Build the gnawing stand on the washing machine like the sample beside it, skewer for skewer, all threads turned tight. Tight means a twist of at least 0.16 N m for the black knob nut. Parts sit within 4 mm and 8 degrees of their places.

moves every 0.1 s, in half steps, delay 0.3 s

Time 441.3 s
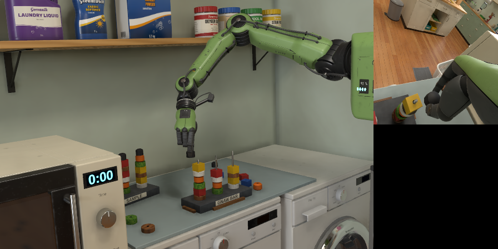C509 R500575573500600501488501401012t515526624i515563625m507544563r490542556e548480620

R517504504500478500500
R517504504500474500500
R519502503500474500500
R517502502500476500500
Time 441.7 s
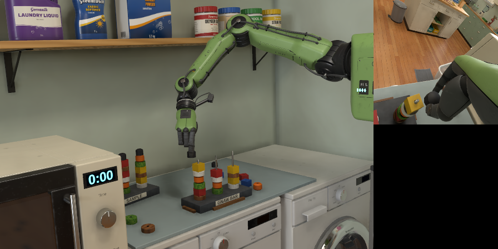C509 R501575573500600500493500400012t515526624i515563625m507544563r490542556e548480620

R511502502500482500500
R507502501500488500500
R504502501500496500500
R503504500500502500500
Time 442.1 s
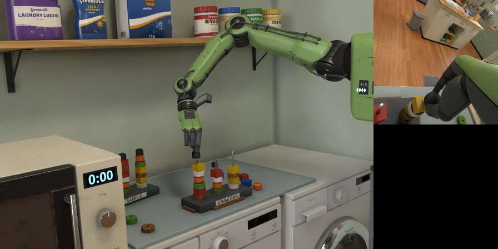C509 R505576574500600500512500401012t515526624i515563625m507544563r490542556e548480619

R501506498500506500500
R500508500500510500500
R500508500500510500500
R500508500500510500500
